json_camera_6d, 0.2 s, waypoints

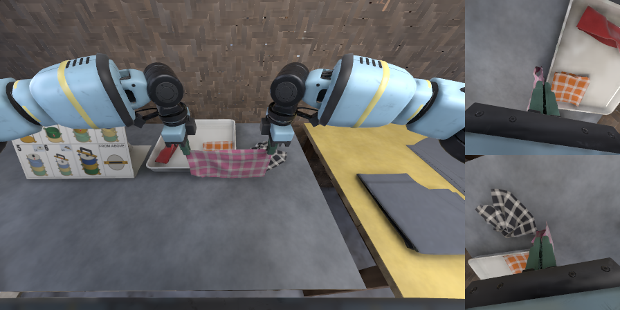R 121 -17 490, -1 63 77, 2 77 -63, 2. L -145 -16 488, 0 63 78, -2 -78 63, 2. Base. Head 0 46. Camera 1309, 0 -70 -72
{"right": {"position": [0.121, -0.017, 0.490], "rotation": [1.000, -0.010, 0.017, 0.018, 0.773, -0.634], "gripper": 0.002}, "left": {"position": [-0.145, -0.016, 0.488], "rotation": [-1.000, 0.018, -0.010, -0.020, -0.775, 0.631], "gripper": 0.002}, "base": [0.000, 0.000, 0.000], "head": [0.001, 0.799]}

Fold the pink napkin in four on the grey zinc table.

{"right": {"position": [0.121, -0.016, 0.493], "rotation": [1.000, -0.010, 0.017, 0.018, 0.781, -0.624], "gripper": 0.006}, "left": {"position": [-0.145, -0.015, 0.491], "rotation": [-1.000, 0.018, -0.010, -0.020, -0.784, 0.621], "gripper": 0.000}, "base": [0.000, 0.000, 0.000], "head": [0.001, 0.799]}
